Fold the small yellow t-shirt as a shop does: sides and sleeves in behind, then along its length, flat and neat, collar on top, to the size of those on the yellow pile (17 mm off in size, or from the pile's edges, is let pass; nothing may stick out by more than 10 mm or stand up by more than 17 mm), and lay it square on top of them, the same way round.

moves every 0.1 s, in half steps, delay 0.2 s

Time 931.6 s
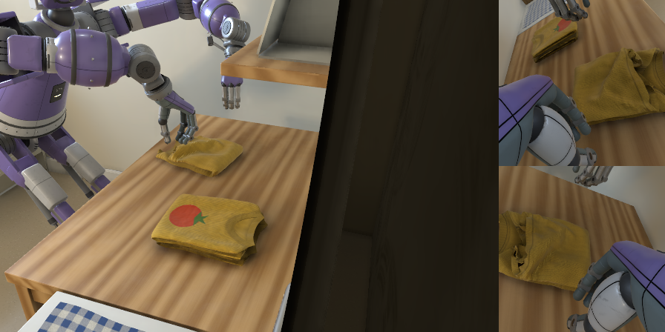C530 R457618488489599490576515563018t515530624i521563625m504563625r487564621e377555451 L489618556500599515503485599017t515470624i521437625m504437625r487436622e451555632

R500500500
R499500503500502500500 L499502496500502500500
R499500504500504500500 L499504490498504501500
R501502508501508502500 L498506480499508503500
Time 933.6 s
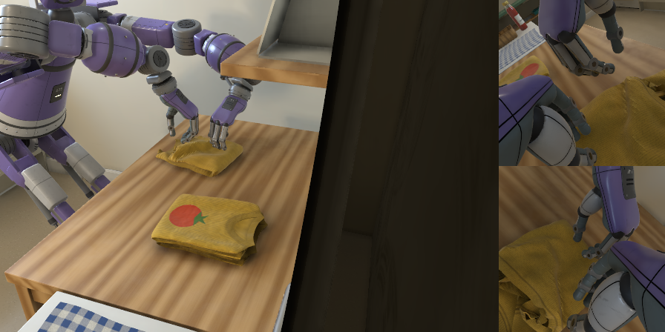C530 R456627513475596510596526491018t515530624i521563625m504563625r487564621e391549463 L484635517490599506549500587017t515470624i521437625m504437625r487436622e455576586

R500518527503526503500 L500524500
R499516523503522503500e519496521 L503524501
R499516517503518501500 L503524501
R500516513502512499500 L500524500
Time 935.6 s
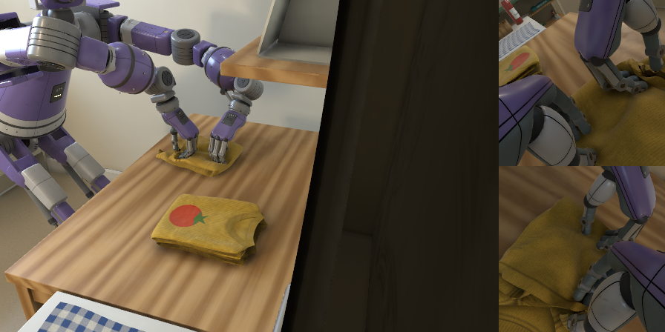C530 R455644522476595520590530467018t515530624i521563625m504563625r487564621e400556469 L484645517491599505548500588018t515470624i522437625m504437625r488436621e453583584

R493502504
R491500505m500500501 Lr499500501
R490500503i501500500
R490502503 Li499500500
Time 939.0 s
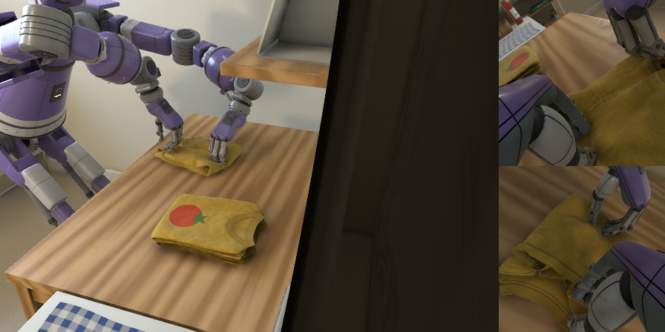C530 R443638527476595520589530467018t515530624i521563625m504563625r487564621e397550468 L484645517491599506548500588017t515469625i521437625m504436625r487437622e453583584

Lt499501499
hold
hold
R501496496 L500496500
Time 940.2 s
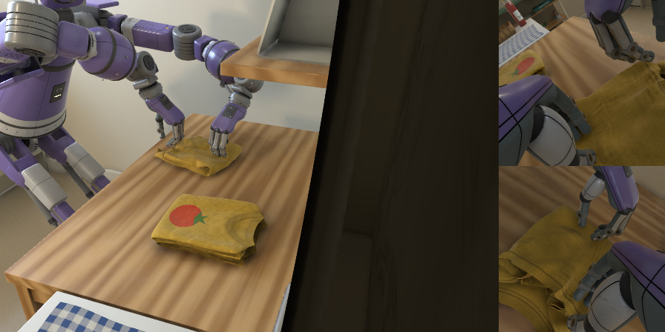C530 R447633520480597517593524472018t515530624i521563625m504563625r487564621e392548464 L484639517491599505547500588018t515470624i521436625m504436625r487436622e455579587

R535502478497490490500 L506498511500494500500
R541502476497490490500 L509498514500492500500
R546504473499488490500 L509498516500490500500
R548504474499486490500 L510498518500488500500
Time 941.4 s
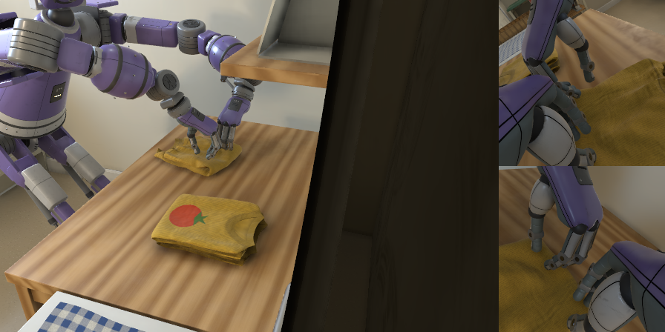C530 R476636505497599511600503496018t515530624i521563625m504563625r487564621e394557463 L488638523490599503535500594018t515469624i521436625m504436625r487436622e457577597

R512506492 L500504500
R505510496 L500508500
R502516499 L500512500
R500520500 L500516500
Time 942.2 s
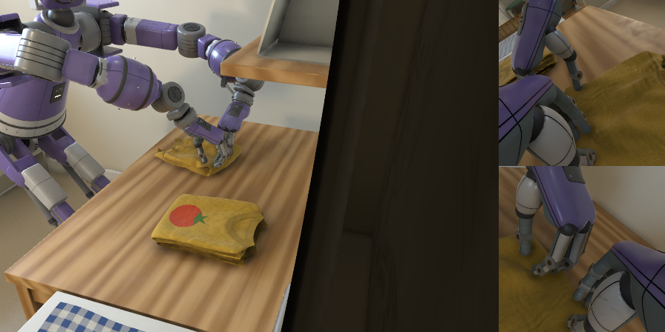C530 R479642503500599511600500499018t515530624i521563625m504563625r487564621e396562463 L488643524490599503535500594018t515469624i521436625m504436625r487436622e457580596

R500514500 L500512500
Ri500501500 L500506500t500500501
L500502500
Rm500500501
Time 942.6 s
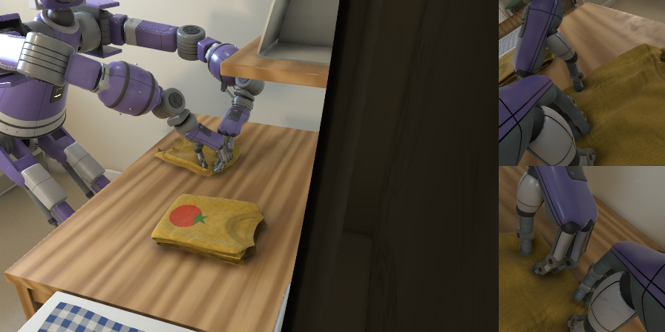C530 R479645503500599511600500499018t515530624i521563625m504563625r487564621e397563464 L488645523490599503535500594018t515470624i521436625m504436625r487437622e456582595

Lt501500500m500501500r500499499
Ri501501500
Lt501501500
hold
R500494500 L500494500r500500501
R500486500i500501501 L500486500
R500476500 L500476500
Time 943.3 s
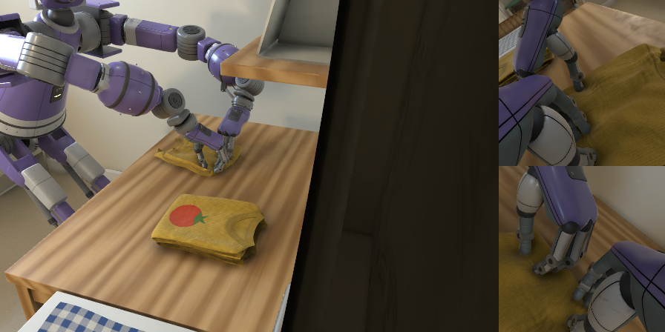C530 R479645503500599511600500499018t515531624i522563625m504563626r487564621e397563464 L488645523490599503535500594018t515470625i521436625m504437625r487436621e456581596

R500470500i499500500 L500470500
R500472500 L500472500
R500480500 L500480500m500499500
R501490502500498500500 L500490500500498500500t499500500
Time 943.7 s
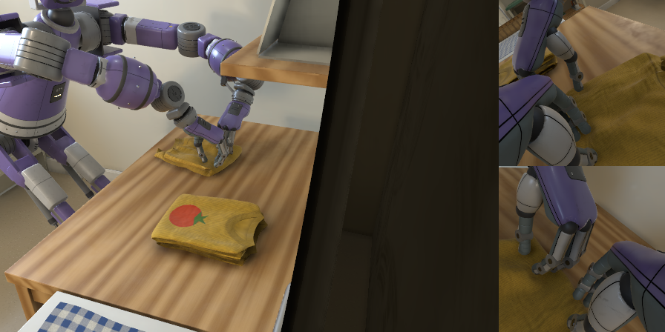C530 R479639503500599511600500499018t515530624i521564625m504563626r487564621e395560463 L488639524490599504535500594018t516470625i521436625m504437625r487436622e457579597

R501496502500494500500 L501498502500494500500
R501498502500492500500 L501500504500488500500
R501498502500490500500 L501500504500484500500
R501498504500486500500 L503500503500480500500
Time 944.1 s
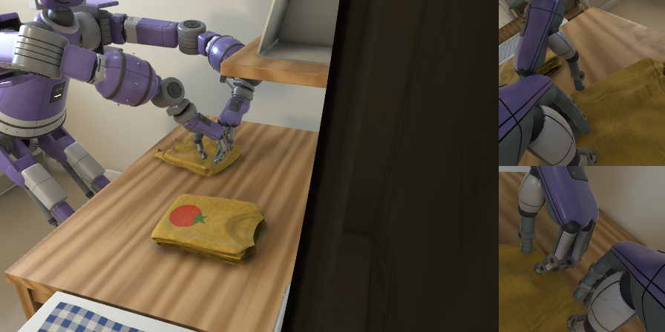C530 R479638503500599511600500503018t515530624i521564625m504563626r487564621e395559463 L488638524490599503530500595019t515470625i521436625m504436625r487436622e457577599

R501498504500484500500e501498502 L504500507500476500500e503484528
R499500504500482500500 L502500508500472500500
R500500506500482500500 L502500508500470500500
R502500506502484499500 L504500507500466500500
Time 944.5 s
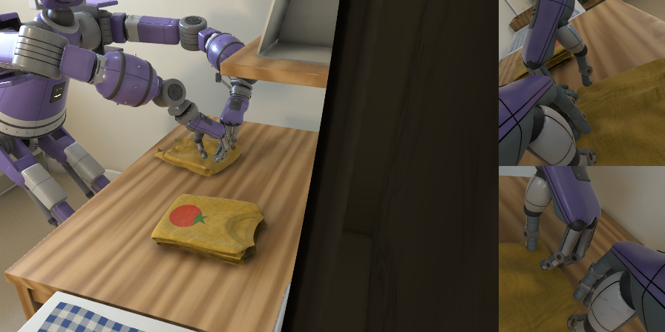C530 R479637504498599510599500514018t515530624i521564625m504563626r487564621e395560463 L488638525489599501513500599019t515470625i521436625m504436625r487436622e457575606

R501500504500486500500 L504500507500466500500
R501500504500486500500 L505500509500464500500
R502500506500486500500 L505500509500464500500e499464515
R502502508500484500500 L504500507500464500500
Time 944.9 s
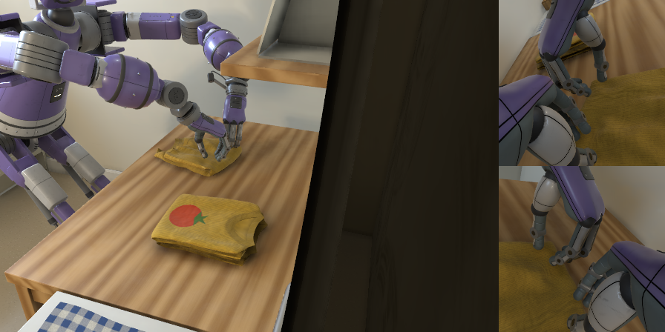C530 R479637505497599510597500526018t515530624i521564625m504563626r487564621e395562462 L489638527489599499487500599019t515470625i521436625m504436625r487436622e457570612

R502500508500482500500 L504498507500464500500
R504500507500482500500 L504498507500466500500
R502502508500484500500 L504500505500468500500e496474501
R503502510500484500500 L503500503500472500500
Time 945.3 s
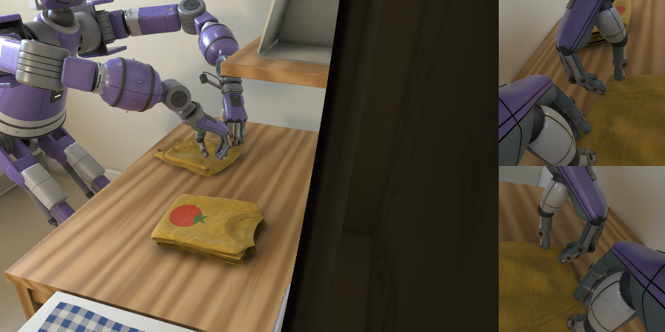C530 R480637507496599510593500538018t515530624i521564625m504563626r487564621e396567462 L490638528490599496461500592019t515470625i521436625m504436625r487436622e456561614

R505500509500484500500 L504500505500474500500e495476497
R502500508502486499500 L501500504500476500500e496480495
R502500506500490500500 L501500502500482500500
R501502504500494500500 L502498499500488500500e499492496
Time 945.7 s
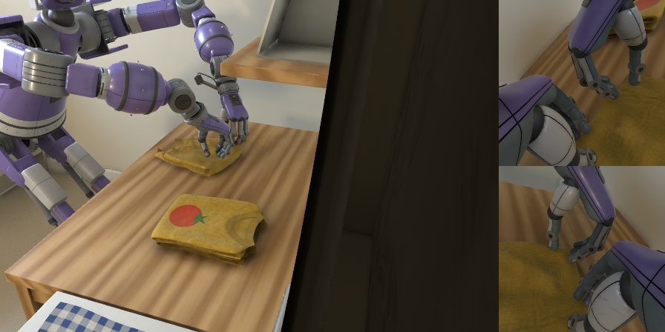C530 R480638509495599510588500548018t515530624i521564625m504563626r487564621e397571463 L491638529491599494444500583019t515470625i521436625m504436625r487436622e455557613

R503504503500496500500 L500502500501492502500
R503506501 L500506500e501508504
R500510500 L500510500500498500500e503514503
R500516500 L501516502e504522507
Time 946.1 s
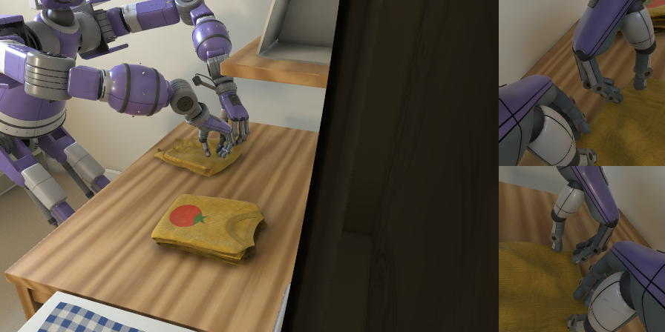C530 R481638509494599509586500552018t515530624i521564625m504563626r487564621e397572463 L491638529491599493439500579019t515470625i521436625m504436625r487436622e455556613

R500522500 L500522500e504526507
R500526500 L500524500e505526503
R499522498 L500522500e503520503
R500516500 L500518500e502520499
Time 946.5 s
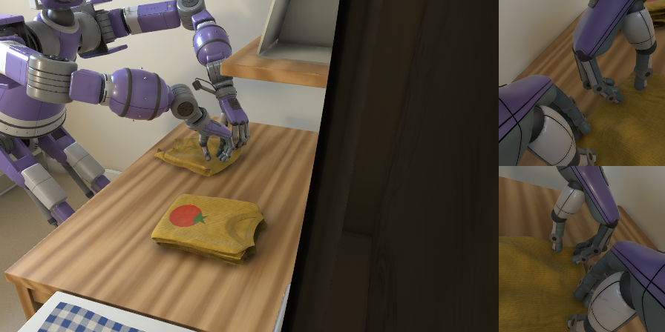C530 R481643509494599509586500551018t515530624i521564625m504563626r487564621e398574464 L491643529491599493438500579019t515470625i521436625m504436625r487436622e456561614

R500514500 L500514500e501516504
hold
Rm500501500
R500496500 L500496500t501500500i500501500
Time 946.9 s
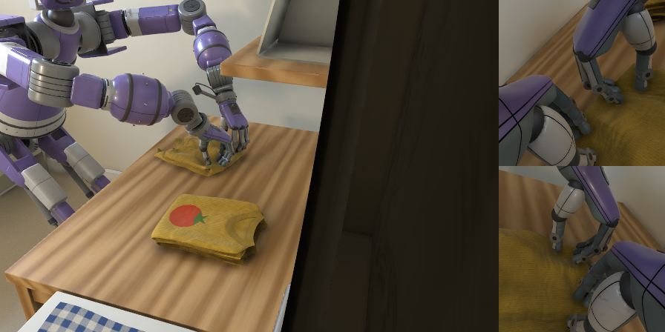C530 R481645509495599509586500551018t515530624i521564625m504563625r487564621e398576464 L491645529491599493438500579018t515470625i521436625m504437625r487436622e457564614

R500486500 L500488500e499506511
R500476500m500501500 L500478500e499508517
R500470500e499480498 L500472500
R500474500e500480500 L500472500
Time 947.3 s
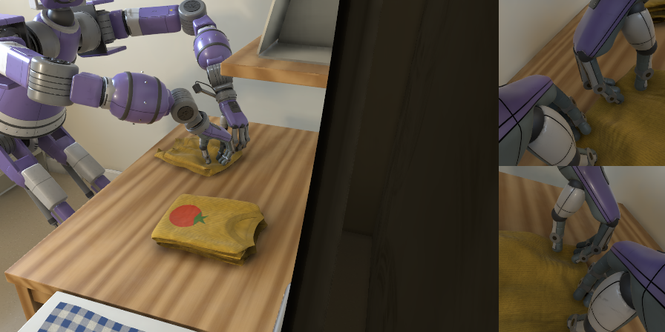C530 R481642509495599509586500551019t515530624i521564625m504564625r487564621e398574464 L491643529491599493438500579018t515470625i521437625m504436625r487436622e456565616

R500478500 L500478500
R498490501m500499500 L500490500
hold
hold
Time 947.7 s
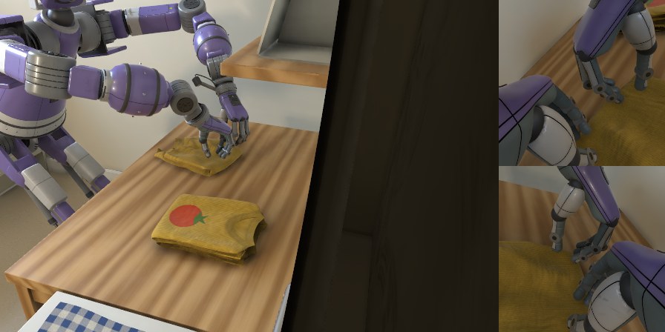C530 R481638509494599509586500551019t515530624i521564625m504564625r487564621e397571463 L491638529491599493438500579018t515470625i521437625m504436625r487436622e456563617

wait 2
R498500501500498500500 L499500503500502500500
R494498502500496500500 L495498504500506500500
R490496501500496500500 L491498505500508500500
R487496500500496500500 L490498507500510500500
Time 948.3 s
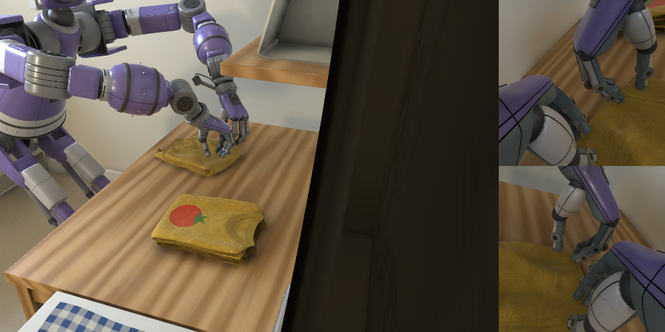C530 R480638509494599509585500553018t515530624i521564625m504563625r487564621e397571463 L491638530491599493440500580018t515470625i521437625m504436625r487436622e456563618

R485496500500494500500 L489496510500514500500
R484496501500492500500 L487494511500516500500
R482496502500492500500 L485494511500516500500
R478494503501492502500 L483494514500518500500
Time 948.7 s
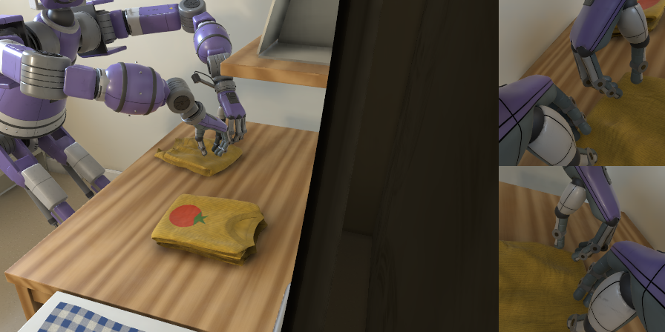C530 R477637509494599509583500556018t515530624i521564625m504563625r487564621e395571461 L488637531491599494448500585018t515470625i521437625m504436625r487436622e456564621

R477492501501492502500 L481494514500520500500
R478492503500490500500 L481494514500522500500
R475494502500488500500 L480492515500522500500
R473494502500490500500 L480492517501522502500
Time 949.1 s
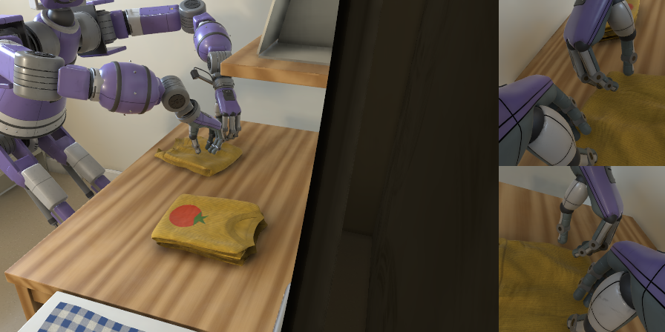C530 R472635510493599508579500562018t515530624i521564625m504563625r487564621e392570459 L484636534491599496461500592018t515470625i521437625m504436625r487436622e455566625

R472494503500490500500e486490490 L478492516501524502500
R472492503500488500500 L478492516500524500500
R472492505501488502500 L478494516500526500500
R473492502501488502500 L478494517500526500500
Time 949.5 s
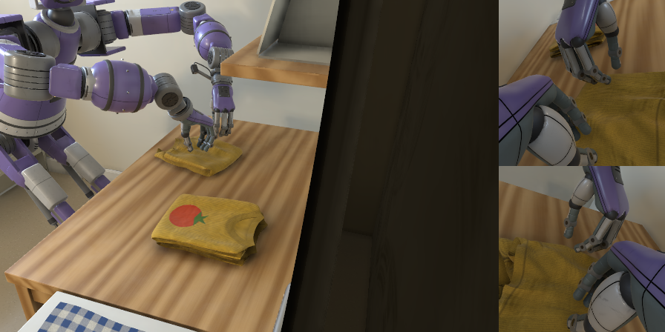C530 R466634510493599508573500568018t515530624i521564625m504563625r487564621e389569456 L479634538490599498478500598018t515470625i521437625m504436625r487436622e454568629

R472492503500488500500 L478492517501524502500
R472492503500490500500 L478492516501524502500
R473490502500490500500 L478492516500524500500
R474492504500488500500 L480492515500524500500e498498507
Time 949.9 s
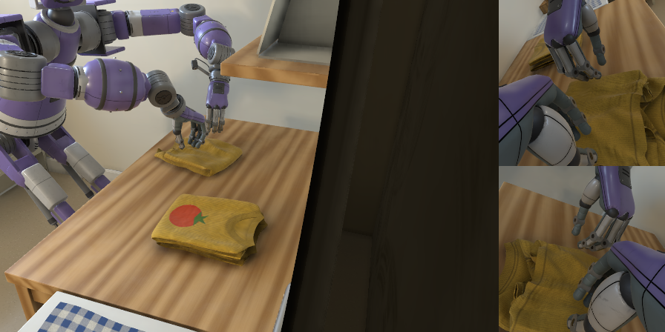C530 R460632511492599507567500574018t515530624i521564625m504563625r487564621e386569454 L475632542489599500497500600018t515470625i521437625m504436625r487436622e453570632

R473492502500488500500 L480492515500524500500
R475492502501490502500 L481492512501522502500
R478492503501490502500 L483492512501520502500
R480496502500492500500e492494496 L485494511500518500500
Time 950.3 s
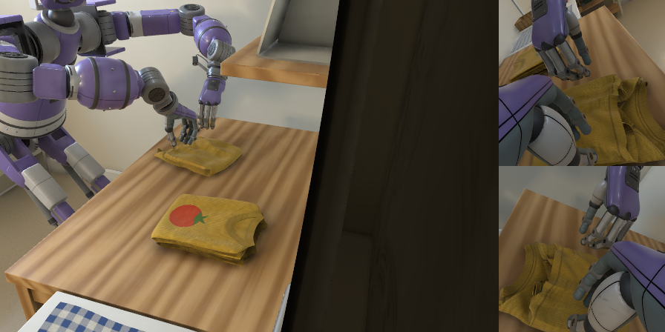C530 R454630511491599506561500579018t515530624i521564625m504563625r487564621e383569452 L470630545489599502515500599018t515470625i521437625m504436625r487436622e453570634

R480496502500492500500 L485496511500518500500
R482494502500492500500 L484496509500516500500
R484496501500494500500 L488496508500514500500
R488496502500496500500 L489496506500510500500
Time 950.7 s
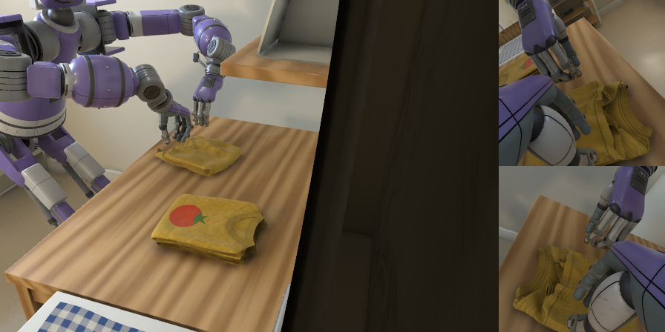C530 R450629512491599506556500583018t515530624i521564625m504563625r487564621e380569451 L467629547490599503528500596018t515470625i521437625m504436625r487436622e452571635

R490498501500496500500 L491498505501508502500
R494498502 L495498504500506500500
R496500501501498502500 L497498503500504500500
hold
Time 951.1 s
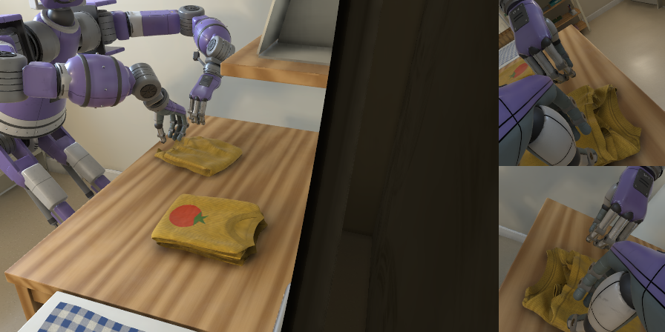C530 R448629512491599505553500585018t515530624i521564625m504563625r487564621e379569450 L465629548490599503534500594018t515470625i521437625m504436625r487436622e452571635

hold
hold
R501502502500498500500 L499504496500502500500
R499506504 L496506493
R501510508500496500500 L490510489500504500500
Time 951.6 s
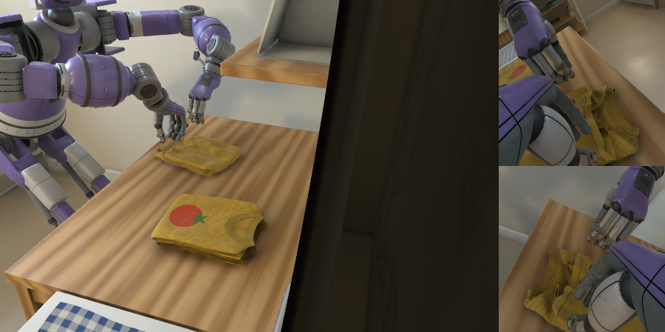C530 R447629512490599506552500585018t515530624i521564625m504563625r487564621e379569450 L464629548490599504535500594018t515470625i521437625m504436625r487436622e452571635

R502514512500494500500 L487514485500506500500
R502518514500492500500 L486518481500508500500
R501520516500492500500 L486520481500508500500
R501522516500494500500 L484522482500506500500
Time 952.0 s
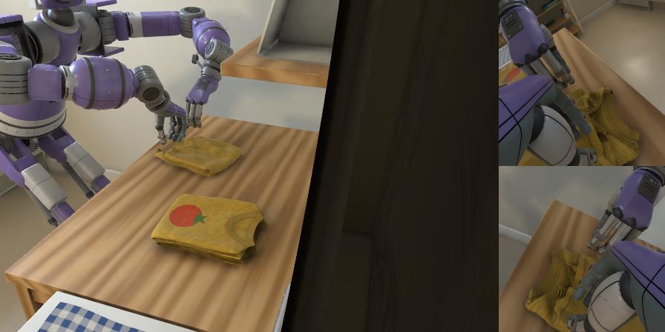C530 R447632515490599505549500587018t515530624i521564625m504563625r487564621e382571451 L462632545490599504539500592018t515470625i521437625m504436625r487436622e453573632

R502522514499494498500 L487522485500506500500e505506484
R501522508500494500500e510506505 L490522489e505502482
R500520506 L493520492500504500500
R501518504 L496520495
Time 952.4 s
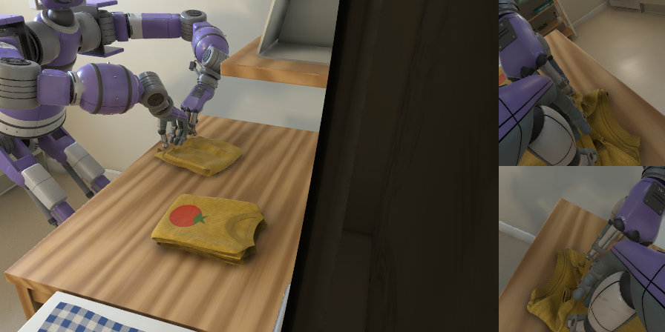C530 R448637518490599505544500590018t515530624i521564625m504563625r487564621e384573453 L459636542490599505543500590018t515470625i521437625m504436625r487436622e455574628

R501520502 L499522498
R500522500 L500520500
R500522500m500502500 L498522501
R500520500 L500520500
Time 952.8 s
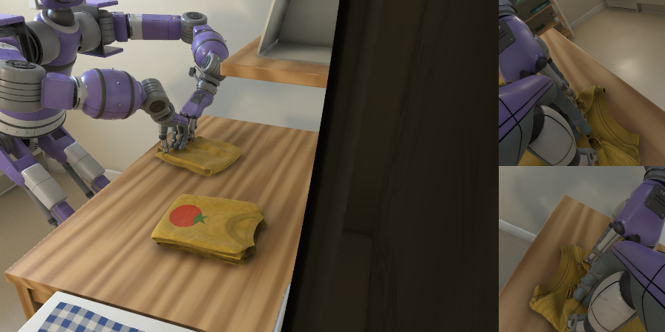C530 R448641518490599505544500590018t515530624i521564625m504562625r487564621e385575453 L459641541490599505544500590018t515470625i521437625m504437625r487436622e455577627

R500518500m500502500 L500518500
R500514500m500502501 L500514500
R500508500m500502501 L499510498
R500504500m500502501 Lm500499501
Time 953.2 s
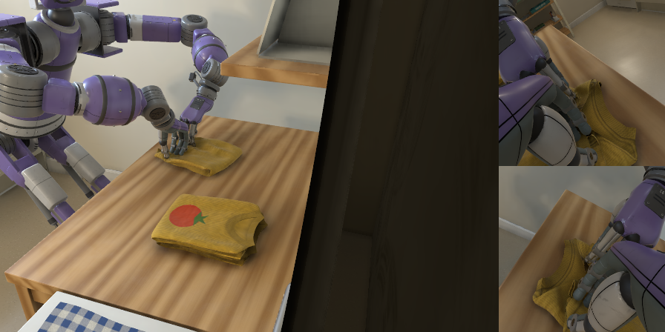C530 R448645518490599505544500590018t515530624i521564625m504563625r487564621e385577453 L459645542490599505544500590018t515470625i521437625m504437625r487436622e455579627

Ri500499500 L500502500
R501494502m500503500 L500494500
R501486502i501499500 L501488502t499500500m500497501
R501478502 L501478502
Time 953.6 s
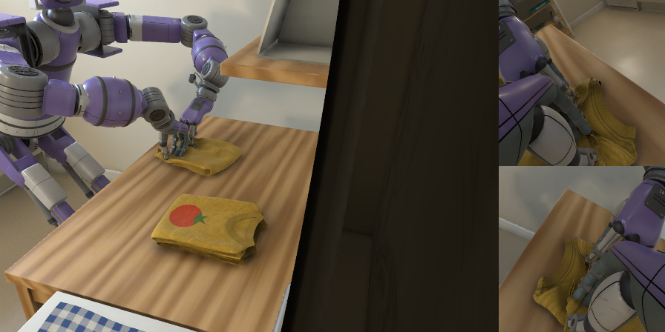C530 R448645518490599505544500590018t515530624i521563625m504563625r487564621e385577453 L459645541490599504544500590017t516470625i521437625m504438625r487436622e455579627

R501472502 L500472500
R501476502m500502501e503482501 L500474500
R501482504i499500500 L501480502
R505490509 L503490503m500498500
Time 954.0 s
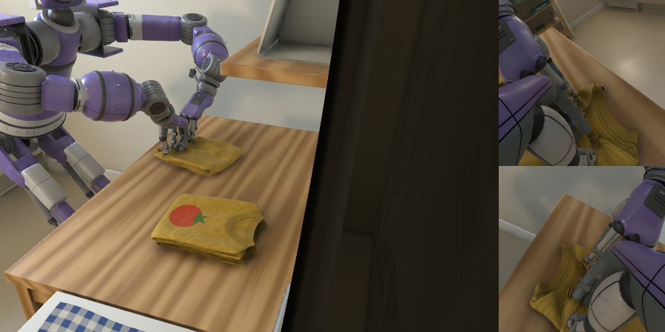C530 R448640518490599505544500590018t515530624i522563625m504564625r487564621e385575453 L459640542490599505544500590018t515470625i521437625m504437626r487436622e455577628

R508496512m500501500 L504496507
R510500518 L507500510
R511500522 L509500514e499492504
R511500520 L506500513m499496501e498492507
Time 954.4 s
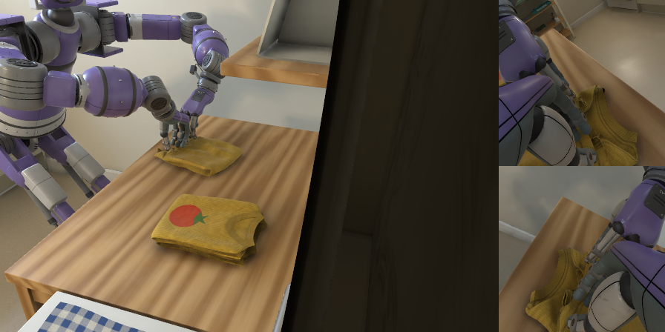C530 R449638520490599505545500590018t515530624i521563625m504563625r487564621e387574454 L460638544490599505544500590017t515470625i521437625m504438625r487436622e454576629

R507500515 L504500507
R505504509 L501504502
R502510506 L499508498m500495501
R501516504m500504501 L499514496
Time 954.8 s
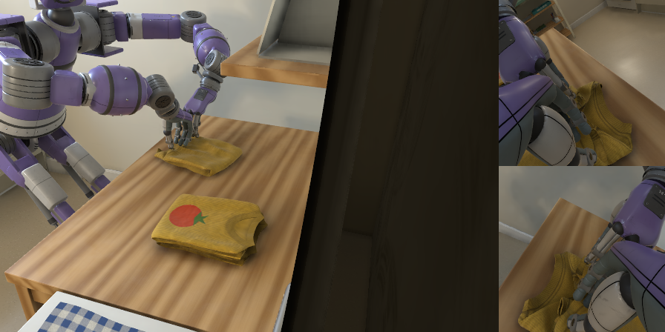C530 R450639523490599505545500589017t515530624i521563625m504562625r487564621e389574456 L461639546490599504544501590017t515470625i521437625m504438625r487436622e454576631

R501520504 L499520496
R501524504m500505501 L499522496
R501522504 L497522497m500495500
R499518504 L497518497m500494500
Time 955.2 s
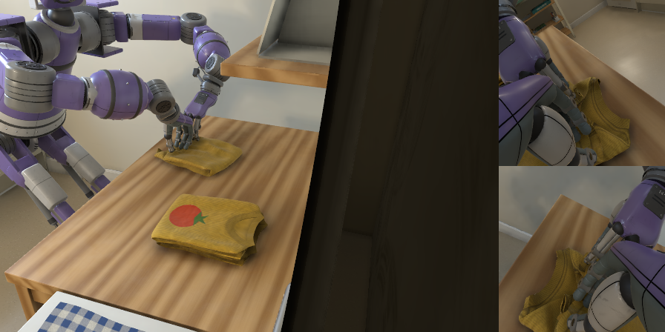C530 R451642523490599505545500589017t515530624i521563625m504562625r487564621e389576456 L461643546490599504544500590017t515470625i521437625m504438625r487436622e454578631

R501514504m500506501 L499512496
L499506496
Lm500493502
R501498504 L496498495
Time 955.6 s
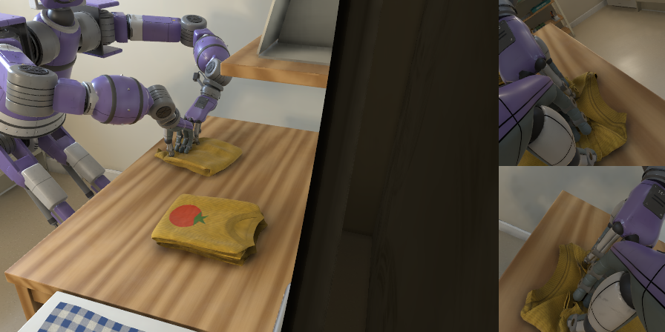C530 R451645523490599505545500589017t515530624i521563625m504562625r487564621e389578456 L461645546490599504544501590017t515470625i521437625m504438624r487436622e454579630

R501494502m500507502 L498494494
R501488502 L499486496
R500482500m500507501e505482503 L499480496m499493501r500500499
R500476500 L499476496
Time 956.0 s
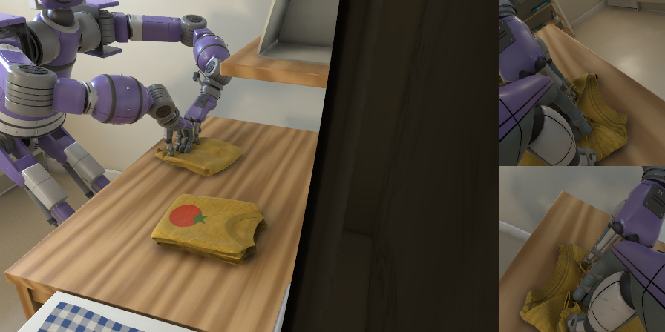C530 R451644523490599505545500589018t515530624i521563625m504563626r487564621e389577456 L461644546490599504544501590018t515470625i521437625m504437625r487436622e454579631

R499476498 L501474497
R499476498 L501476497m500495501r500500501
R499480496 L501478497r500500501
R498482494m500503500 L502482499m500498501e501484497
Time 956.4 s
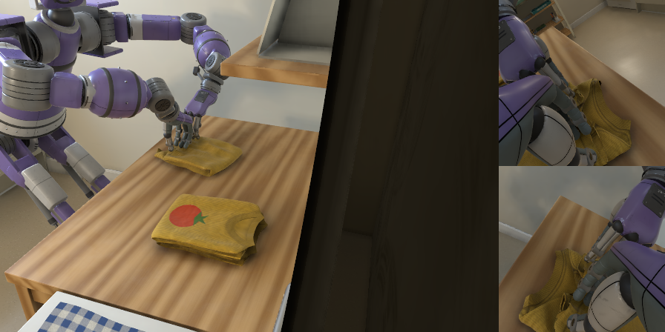C530 R450639522490599505545500589019t515530624i521563625m504566626r487564621e388574455 L462639546490599504544501590020t515470625i521437625m504434626r487436621e454577631

R497484490m500501500 L504484501m500499500
R495484485m500499500 L505484503m500501500
R495484478m500496500 L508484504m500504499
R495486477m500496499 L508486506m500504499
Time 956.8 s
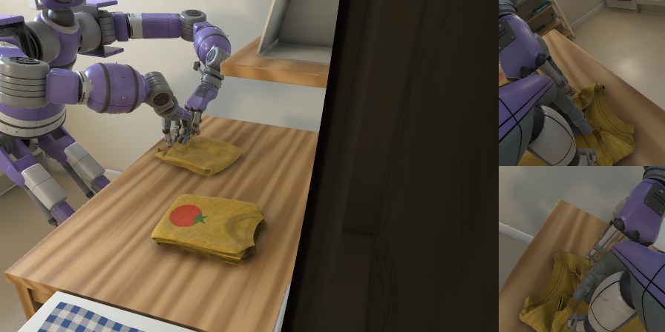C530 R450635520490599505544500590021t515530624i521563625m504568626r487564621e386572454 L462635546490599505544500590020t515470625i521437625m504432626r487436622e454574631

R493488477m500496499 L508486506
R493488479 L506488506m500502500
R495490483m500499500 L506490504m500501500
R496492487 L506494504
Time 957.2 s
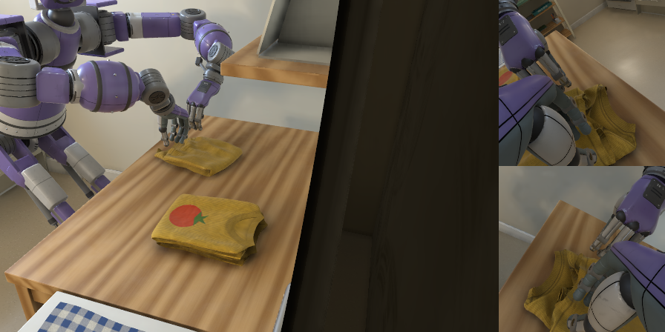C530 R448632515490599505544500590018t515530624i521563625m504564625r487564621e383572452 L464632547490599505544500590018t515470625i521437625m504436625r487436622e454573632

R497496490 L505496503
hold
hold
hold
